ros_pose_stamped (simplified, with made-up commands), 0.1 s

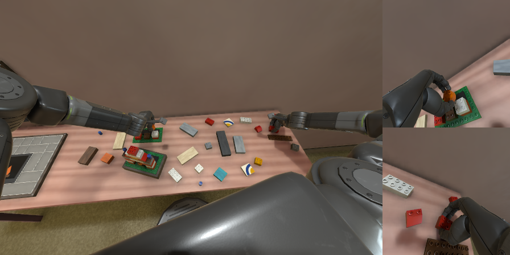R 332 -629 21, 0 0 -100, 78 -63 0, 26, tips 14 25 124, 24 66 125, 6 67 125, -10 43 56, -22 42 51. L 535 21 85, 11 -3 -99, -97 22 -12, 24, tips 15 -26 124, 24 -64 125, 6 -65 125, -10 -42 56, -22 -42 51. Base. Head -20 54. Camera 61 -29 663, 55 -20 -81, -34 -94 0
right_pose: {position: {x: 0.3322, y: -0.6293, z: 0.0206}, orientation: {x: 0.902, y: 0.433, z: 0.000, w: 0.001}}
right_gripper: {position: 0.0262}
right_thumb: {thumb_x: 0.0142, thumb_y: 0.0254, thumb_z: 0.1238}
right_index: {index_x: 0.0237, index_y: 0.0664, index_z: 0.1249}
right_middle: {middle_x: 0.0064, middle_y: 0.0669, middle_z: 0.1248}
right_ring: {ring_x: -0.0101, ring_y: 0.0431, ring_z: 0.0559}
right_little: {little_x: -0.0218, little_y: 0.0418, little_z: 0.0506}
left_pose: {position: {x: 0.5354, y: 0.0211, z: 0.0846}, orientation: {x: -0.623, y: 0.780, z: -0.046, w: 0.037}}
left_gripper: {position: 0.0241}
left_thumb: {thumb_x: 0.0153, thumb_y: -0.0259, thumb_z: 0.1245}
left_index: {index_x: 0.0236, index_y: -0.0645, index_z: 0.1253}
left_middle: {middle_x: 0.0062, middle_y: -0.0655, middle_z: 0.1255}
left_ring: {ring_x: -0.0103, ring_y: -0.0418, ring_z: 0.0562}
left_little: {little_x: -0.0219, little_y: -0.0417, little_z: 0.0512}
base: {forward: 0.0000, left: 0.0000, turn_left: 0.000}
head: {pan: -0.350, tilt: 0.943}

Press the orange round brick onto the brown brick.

right_pose: {position: {x: 0.3322, y: -0.6291, z: 0.0207}, orientation: {x: 0.902, y: 0.433, z: 0.000, w: 0.001}}
right_gripper: {position: 0.0112}
right_thumb: {thumb_x: 0.0159, thumb_y: 0.0452, thumb_z: 0.1183}
right_index: {index_x: 0.0224, index_y: 0.0565, index_z: 0.1221}
right_middle: {middle_x: 0.0056, middle_y: 0.0575, middle_z: 0.1216}
right_ring: {ring_x: -0.0104, ring_y: 0.0425, ring_z: 0.0561}
right_little: {little_x: -0.0214, little_y: 0.0418, little_z: 0.0505}
left_pose: {position: {x: 0.5306, y: 0.0411, z: 0.0841}, orientation: {x: -0.684, y: 0.729, z: -0.024, w: 0.021}}
left_gripper: {position: 0.0096}
left_thumb: {thumb_x: 0.0165, thumb_y: -0.0477, thumb_z: 0.1183}
left_index: {index_x: 0.0220, index_y: -0.0547, index_z: 0.1224}
left_middle: {middle_x: 0.0058, middle_y: -0.0538, middle_z: 0.1207}
left_ring: {ring_x: -0.0100, ring_y: -0.0416, ring_z: 0.0564}
left_little: {little_x: -0.0215, little_y: -0.0417, little_z: 0.0511}
base: {forward: -0.0001, left: -0.0001, turn_left: 0.000}
